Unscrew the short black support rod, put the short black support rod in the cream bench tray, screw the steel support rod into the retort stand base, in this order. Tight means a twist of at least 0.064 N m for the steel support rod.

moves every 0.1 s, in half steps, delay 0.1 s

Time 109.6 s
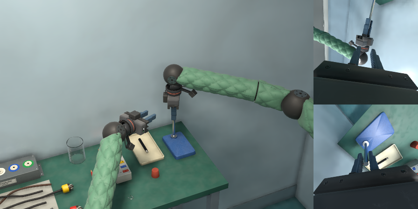C535 R512807661500600500500500400018e633765623 L488778630560519577421500561029e448804466

R501494498502388501500
R504496498502388501500
R504498498500388500500e477506488
R504498498501388498500
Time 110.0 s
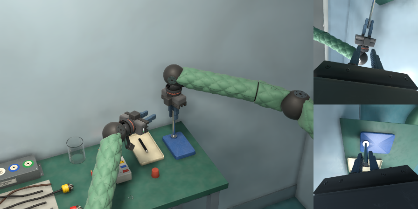C535 R512807661499600500572500430018e633766623 L488778630560519577421500561029e448804466

R501494498503388500500
R504496498500390500500e481510489
R503496500500390500500
R503496500500388500500
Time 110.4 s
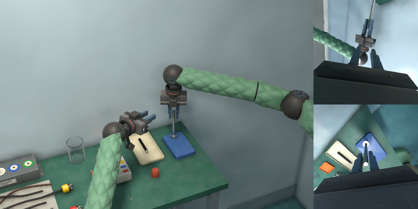C535 R512806661500600500600500502018e633766623 L488778630560519577421500561029e448804466

R502498497500388500500e477510488
R504498498500386500500
R503496500500410500500
R504496498500452500500
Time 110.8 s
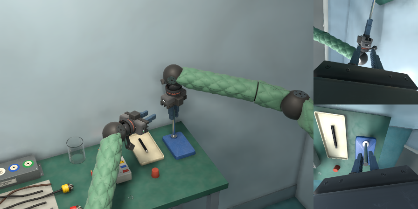C535 R512807661500600500568500573018e633766623 L488778630560519577421500561029e448804466

hold
R504496498
R503498500500500500481
hold
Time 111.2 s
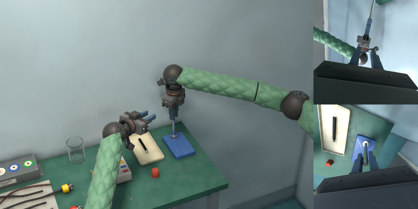C535 R512807661500600500559500581018e633766623 L488778630560519577421500561029e448804466

hold
hold
R504496498
hold
R504496498502520501500e475502490
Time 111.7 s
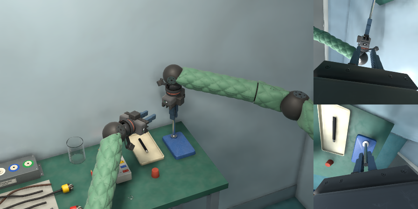C535 R512807661500600500559500581011e633766623 L488778630560519577421500561029e448804466

R504496498502562501500
R504496498502596501500e475504490
R504496498502610501500
R504496498502610501500e475506490
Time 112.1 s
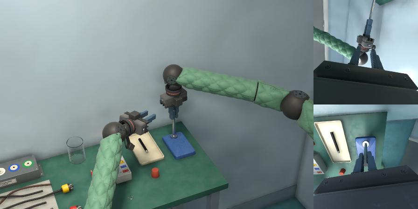C535 R512807661500600500589500545011e633766623 L488778630560519577421500561029e448804466

R504496498502612501500
R504496498502612501500e475506490
R502496497502612501500
R502496497502612501500e474504489
